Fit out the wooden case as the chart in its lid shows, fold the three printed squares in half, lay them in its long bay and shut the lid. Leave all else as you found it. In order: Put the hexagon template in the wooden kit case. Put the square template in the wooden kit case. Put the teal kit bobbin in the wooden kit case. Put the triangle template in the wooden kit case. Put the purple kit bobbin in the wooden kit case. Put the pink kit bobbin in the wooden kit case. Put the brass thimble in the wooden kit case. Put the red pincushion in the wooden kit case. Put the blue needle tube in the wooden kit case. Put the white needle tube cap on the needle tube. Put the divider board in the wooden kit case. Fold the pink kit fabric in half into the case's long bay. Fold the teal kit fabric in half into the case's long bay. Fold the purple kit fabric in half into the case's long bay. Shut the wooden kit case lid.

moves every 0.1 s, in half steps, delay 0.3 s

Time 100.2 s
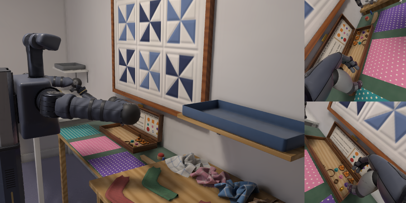C514 R460631656504594535542467584040t515520624i524575625m506574626r490541566l478540559e475587542 L398637725500600500402500522029t514475625i524431625m507431625r490460566l479461560e297581721

R466502496501510547500e500498490
R464498497502510551500
R462494499501512557500
R462486499500514563500
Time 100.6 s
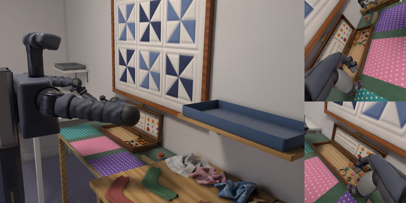C514 R454632656482592536553478582040t515520624i524575625m506574626r490541566l478540559e475589541 L398637725500600500402500522029t514475625i524431625m507431625r490460566l479461560e297581721

R464480499501516567500e496508487
R467472502502518572500e497506485
R471464503502520576500e496508487
R477458504501522578500e496510487
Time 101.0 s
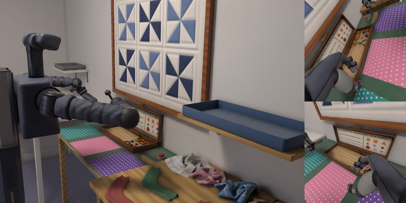C514 R443629656445572542566507575040t515520624i524575625m506574626r490541566l478540559e474591539 L398637725500600500402500522029t514475625i524431625m507431625r490460566l479461560e297581721

R487450506501524582500e496506489
R497444507500526586500e495512483
R509440508499528587500e495512485
R521442508499528591500e495512485
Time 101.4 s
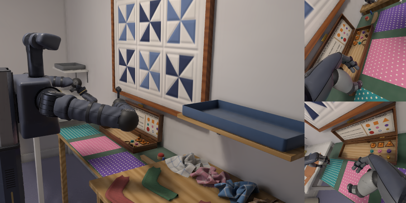C514 R437619657422531554562544565040t515520624i524575625m506574626r490541566l478540559e473592536 L398637725500600500402500522029t514475625i524431625m507431625r490460566l479461560e297581721

R535442507498528593500e494510487
R548448505498530595500e493512482
R558454503498530595500e493512484
R567460501497530597500
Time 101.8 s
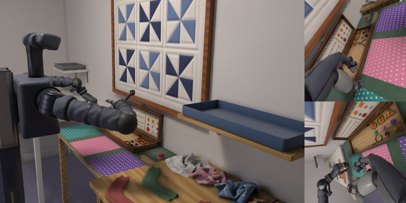C514 R440604659432479571532578554040t515520624i524575625m506574626r490541566l478540559e472594533 L398637724500600500402500522029t514475625i524431625m507431625r490460566l479461560e297581721

R578472497497532599500
R585484494497532599500
R585496490497530597500
R585508484497530597500
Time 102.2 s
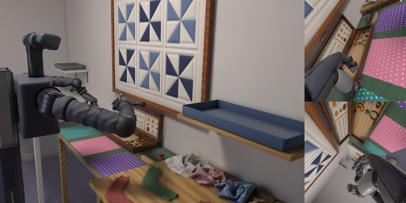C514 R456593660480446582482584551040t515520624i524575625m506574626r490541566l478540559e471596529 L398637725500600500402500522029t514475625i524431625m507431625r490460566l479461560e297581721

R581520479498530595500
R576530476498530593500e493506484
R570540473498530593500e492508486
R561548471497528591500e492506486
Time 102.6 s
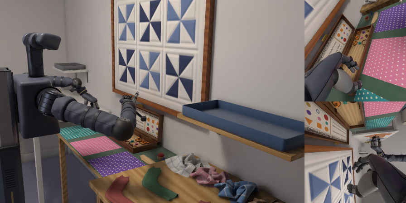C514 R477593657539456580441555559040t515520624i524575625m506574626r490541566l478540559e469599525 L398637725500600500402500522029t514475625i524431625m507431625r490460566l479461560e297581721

R549552469497528589500e492508488
R539554469498528585500e492508486
R529556467499526581500e492506486
R519554467499524579500e492504486
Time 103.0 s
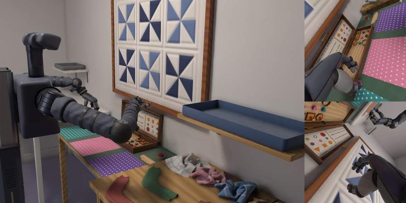C514 R492603652571492570432515572040t515520624i524575625m506574626r490541566l478540559e468600522 L398637724500600500402500522029t514475625i524431625m507431625r490460566l479461560e297581721

R510552469498522575500e492504486
R503548472497522571500e494504489
R495544473498522565500
R491540474498520561500
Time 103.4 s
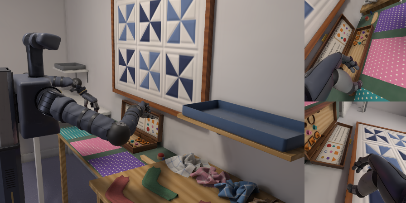C514 R499619643571546553454473585040t515520624i524575625m506574626r490541566l478540559e466601519 L398637724500600500402500522029t514475625i524431625m507431625r490460566l479461560e297581721

R486534477497516557500
R486528479498514553500e496502491
R483524480497514546500
R483520484496512540500
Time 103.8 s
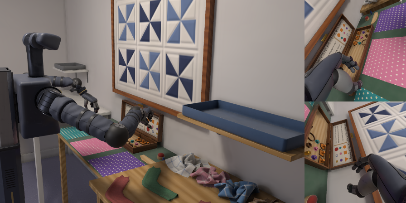C514 R497629637548576543485459590040t515520624i524575625m506574626r490541566l478540559e464602516 L398637724500600500402500522029t514475625i524431625m507431625r490460566l479461560e297581721

R484514487497510534500
R486512489498508530500
R487510491499506524500
R491506494499506518500
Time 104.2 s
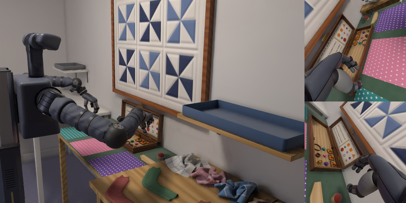C514 R492635633524589538508459591040t515520624i524575625m506574626r490541566l478540559e463602514 L398637724500600500402500522029t514475625i524431625m507431625r490460566l479461560e297581721

R495504495500504512500
R496502497498502508500
hold
R500498500500500500500
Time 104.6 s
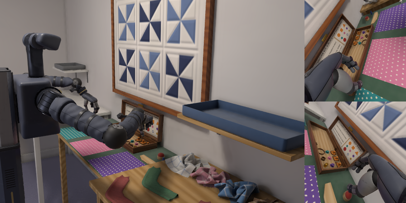C514 R489637631510592537520462590040t515520624i524575625m506574626r490541566l478540559e463602513 L398637724500600500402500522029t514475625i524431625m507431625r490460566l479461560e297581721

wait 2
R509510504496502501500t500496500i500503500m500504500
R523522508491506504500t500493500i500507500m500507500
R536532513485510505500
R544540517480514506500t500496500
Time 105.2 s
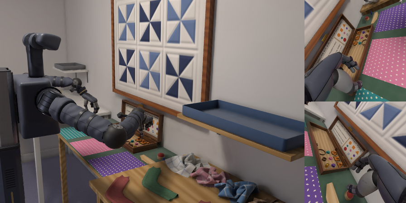C514 R489637631508593536521463590040t515520624i524575625m506574626r490541566l478540559e463602513 L398637724500600500402500522029t514475625i524431625m507431625r490460566l479461560e297581721

R546544517480516506500
R546542517480514506500
R546542517480514506500
R546544517478514506500
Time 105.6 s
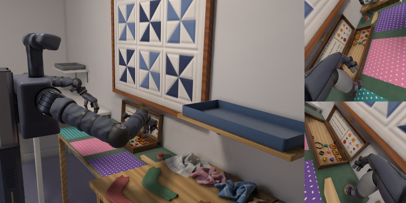C514 R496644633506596526529473592053t515513624i524581625m506581626r490541566l478540559e466604521 L398637724500600500402500522029t514475625i524431625m507431625r490460566l479461560e297581721

R546544517478516506500
R542544516478516506500
R530548512487510504500
R523546508
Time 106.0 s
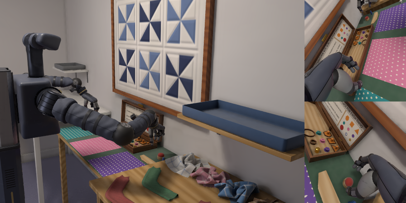C514 R506654636503599510540490591054t515513624i524581625m506581626r490541566l478540559e469606533 L398637724500600500402500522029t514475625i524431625m507431625r490460566l479461560e297581721

R514538503
R506524501
R500512502
R500504500
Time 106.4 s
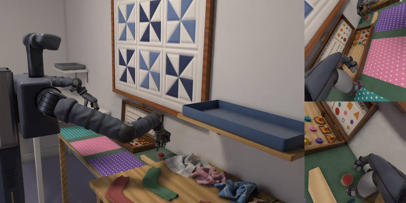C514 R513664638499600500547500588054t515513624i524581625m506581626r490541566l478540559e470609544 L398637725500600500402500522029t514475625i524431625m507431625r490460566l479461560e297581721

hold
hold
hold
hold
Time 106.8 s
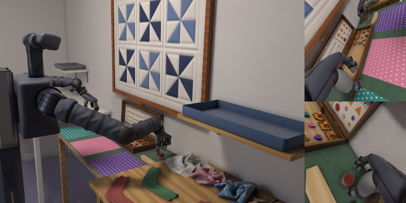C514 R514667638500600500547500588054t515513624i524581625m506581626r490541566l478540559e470610545 L398637725500600500402500522029t514475625i524431625m507431625r490460566l479461560e297581721

R500504500
R500510500
R500516500
R502518502
R502520502
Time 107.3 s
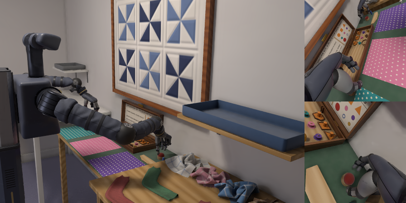C514 R514668638500600500547500588054t515513624i524581625m506581626r490541566l478540559e470611545 L398637725500600500402500522029t514475625i524431625m507431625r490460566l479461560e297581721

R500522500
R498520500
R500516500
R500512500
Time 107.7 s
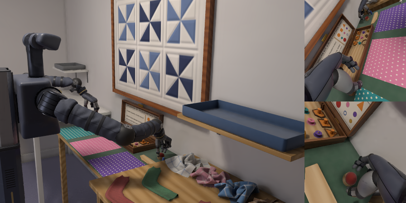C514 R514672638500600500547500588054t515513624i524581625m506581626r490541566l478540559e469612546 L398637725500600500402500522029t514475625i524431625m507431625r490460566l479461560e297581721

R500508500
R500504500
hold
hold
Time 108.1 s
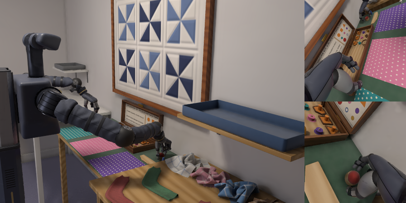C514 R514675639500600501547500588054t515513624i524581625m506581626r490541566l478540559e468614546 L398637724500600500402500522029t514475625i524431625m507431625r490460566l479461560e297581721

Rt500505500i500496500m500495500
Rt500506500i500495500
Ri500495500m500494500
Rt500504500i500495500m500494500
Rt500504500i500495500m500494500
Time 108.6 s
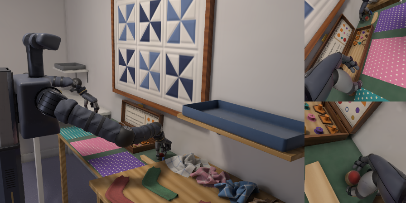C514 R514676639500600501547500588052t515513624i524581625m506580626r490541566l478540559e468614547 L398637724500600500402500522029t514475625i524431625m507431625r490460566l479461560e297581721

Rt500504500i500495500m500494500
Rt500499500i500495500m500499499
Ri500495500m500500499
Rt500504499i499500500m500497499
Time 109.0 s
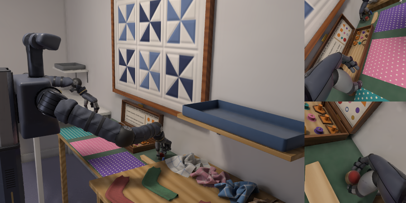C514 R514676639500600501547500588038t515519625i524573625m506572626r490541566l478540559e468614547 L398637724500600500402500522029t514475625i524431625m507431625r490460566l479461560e297581721

Rt501511498i499499499m500494499r500500498l501500498
Rm500495499r500500497
Rt500511498i500497499m500495498l501500497
Ri500496499m500494498r500500497
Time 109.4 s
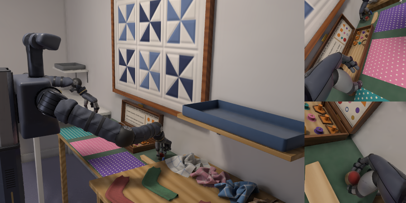C514 R514676639500600500547500588037t515519624i524571625m506571625r490541566l479540559e468614547 L398637725500600500402500522029t514475625i524431625m507431625r490460566l479461560e297581721

Rr500500497l500500498
Rt500511499r500500497l500500498
R500498500m500493498r500500497l500500498
R498482500498498500500t501512498l500501498
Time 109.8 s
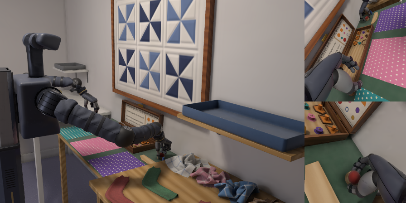C514 R514676639500600500547500588035t515520624i524571625m506570625r490541562l479540556e468614547 L398637725500600500402500522029t514475625i524431625m507431625r490460566l479461560e297581721

R494462499498494500500i499496500r500501497l500501498
R489444504500490500500l500501498
R482436511502488500500t500512498i499495499l500501498e511470494
R466452526500480500500m500492498r499501499
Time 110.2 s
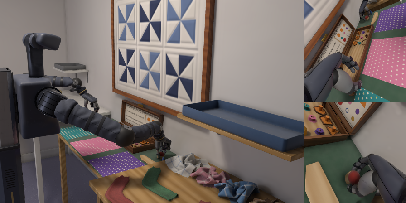C514 R514673638500600500546500589035t515521624i524571625m506570625r491540559l479540553e469613546 L398637725500600500402500522029t514475625i524431625m507431625r490460566l479461560e297581721

R453476544500472500500t500513498l500501499
R447492555500470502500r499501499
R447496555500472500500t501514497r500501499
R445500554500474500500i500495499
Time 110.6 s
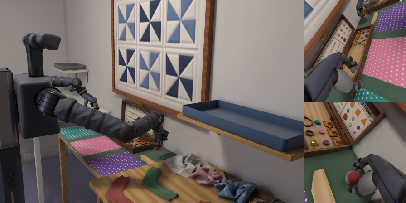C514 R508662643500600500534500594035t515520624i524570625m506570625r490542557l478541551e471608546 L398637724500600500402500522029t514475625i524431625m507431625r490460566l479461560e297581721

R445500554500472500500
R445500554500472500500i499494499m500491497
R445500554500472500500
R445500554500472502500e492498553
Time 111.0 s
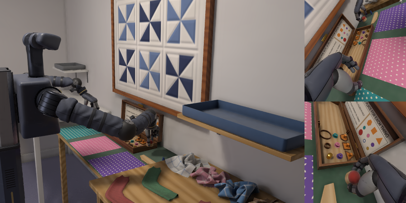C514 R496662655500600500513500599035t515521624i524571625m506570625r490543556l478542551e470610554 L398637724500600500402500522029t514475625i524431625m507431625r490460566l479461560e297581721

R447500555500474500500
R445498554502474500500
R445498554502472500500
R445500554500472500500
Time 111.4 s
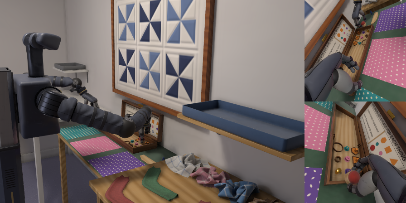C514 R484662667500600500492500600035t515521624i524570625m506570625r490543556l478542551e469610566 L398637725500600500402500522029t514475625i524431625m507431625r490460566l479461560e297581721

R446500557500474500500
R445504554500476500500
R447510551500480500500
R455526542500488500500
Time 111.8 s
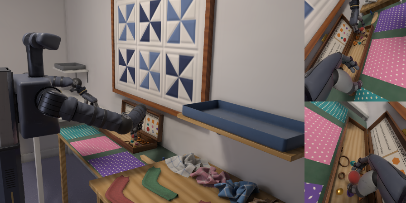C514 R474662678500600500473500596035t515521624i524570625m506570625r490543556l478542551e465611579 L398637724500600500402500522029t514475625i524431625m507431625r490460566l479461560e297581721

R465538532
R480538517
R495528505e493506507
hold
